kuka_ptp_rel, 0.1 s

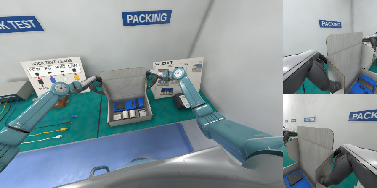R joints 32 20 -12 83 69 -60 -5, 565 -134 217, 0 66 -75, 92 30 27, 43, tips 16 7 124, 15 86 125, 6 44 74. L joints 45 38 -45 81 92 -38 -3, 570 130 216, -1 -66 -75, -91 32 -27, 43, tips 16 -7 124, 15 -86 125, 6 -44 74. Torso joints 404. Base. Head -12 50. Camera 114 -15 656, 63 -13 -77, -20 -98 0

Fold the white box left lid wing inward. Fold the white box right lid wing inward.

R: GRIP(42.0)
L: PTP_REL {A1 -0.01, A2 -0.08, A3 0.13, A4 -0.21, A5 0.47, A6 -0.39, A7 -0.56}
L: GRIP(42.1)
